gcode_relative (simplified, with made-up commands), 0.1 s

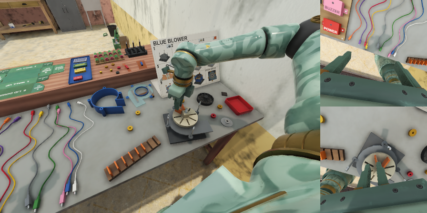R 421 -297 137, 0 1 -100, 42 -91 0, 16. L 448 346 293, 0 0 -100, 0 -100 0, 110. Base. Head -31 47. Camera 146 -42 524, 58 -35 -73, -51 -86 0

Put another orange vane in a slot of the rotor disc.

T1 G91 G1 X-5.2 Y23.6 Z6.3 A0.1 B-0.1 C-2.1 S15.8
